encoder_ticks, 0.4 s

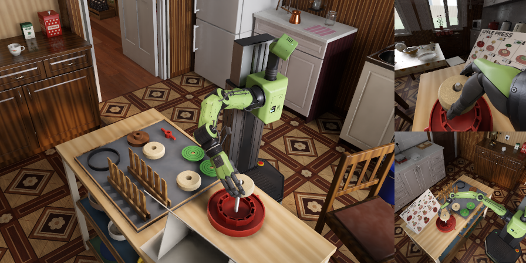R joints -33 124 41 56 168, 569 -588 171, 34 49 -80, 87 -48 7, 96, tips 15 -12 123, 21 101 126, 3 101 126, -12 97 122. Torso joints 423. Base. Camera 1272 -1233 1093, -68 43 -59, 52 86 3
1672,3462,2510,2690,3955,96,15,-12,123,21,101,126,3,101,126,-12,97,122,423,0,0,2048

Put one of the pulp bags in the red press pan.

1663,3407,2610,2588,3903,83,15,8,127,20,92,127,4,93,127,-12,92,123,423,0,0,2048
